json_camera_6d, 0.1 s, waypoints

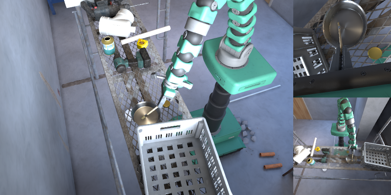R 65 34 1150, -34 75 57, 1 -60 80, 4. Camera 1055, -2 -59 -81
{"arm": {"position": [0.065, 0.034, 1.150], "rotation": [-0.940, -0.278, -0.200, 0.008, -0.602, 0.798], "gripper": 0.004}}

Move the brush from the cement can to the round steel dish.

{"arm": {"position": [0.059, 0.050, 1.167], "rotation": [-0.940, -0.281, -0.192, 0.016, -0.601, 0.799], "gripper": 0.000}}
